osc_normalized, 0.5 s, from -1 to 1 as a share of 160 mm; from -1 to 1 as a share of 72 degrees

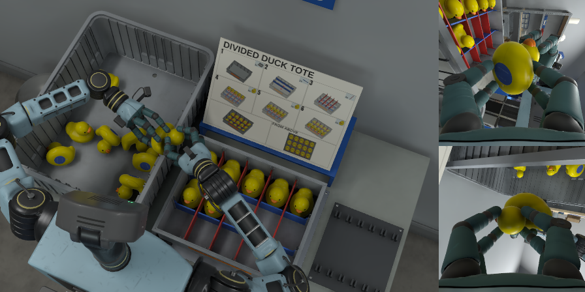R 426 56 306, 50 78 -37, -87 45 -22, 27, tips 19 -22 130, 19 21 131, -19 20 130, -19 -21 131. L 418 108 290, -25 -93 -26, 1 -27 96, 48, tips 18 30 130, 19 -33 131, -19 -29 131, -19 30 131. Base. Camera -121 -325 1699, 37 18 -91, 40 -92 -1

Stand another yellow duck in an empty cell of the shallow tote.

[0.026, 0.004, -0.011, -0.001, 0.004, 0.000, 0.79, 0.000, 0.000, 0.000, 0.000, 0.000, 0.000, 0.000, 0.000, 0.000, 0.000, 0.000, 0.000, 0.027, 0.003, -0.012, 0.000, 0.002, 0.000, 0.41, 0.000, 0.000, 0.000, 0.000, 0.000, 0.000, 0.000, 0.000, 0.000, 0.000, 0.000, 0.000, -0.057, -0.008, 0.000]
